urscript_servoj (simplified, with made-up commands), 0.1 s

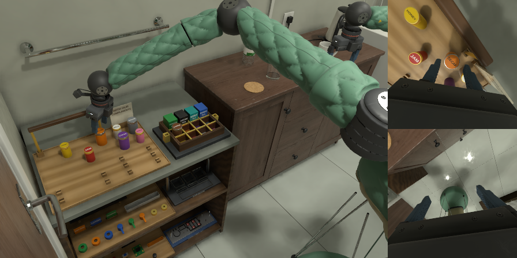R joints 83 44 -78 123 -91 99 -102, 631 -114 1018, 0 0 -100, 0 -100 0, 110. L joints 100 13 117 82 84 53 141, 667 884 844, 13 18 -98, 81 -58 0, 54. Torso joints 648. Base. Camera -303 789 1609, 73 -22 -65, -26 -96 3
right: servoj([1.4511, 0.7660, -1.3604, 2.1417, -1.5829, 1.7214, -1.7758])
right: rq_move(0)
left: servoj([1.7426, 0.2271, 2.0379, 1.4253, 1.4730, 0.9273, 2.4547])
left: rq_move(129)
set_torso([0.648])
set_base([0.000, 0.000, 0.0000])

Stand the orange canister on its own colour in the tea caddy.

left: servoj([1.7385, 0.2256, 2.0393, 1.4252, 1.4770, 0.9205, 2.4536])
set_base([0.000, 0.000, -0.0001])
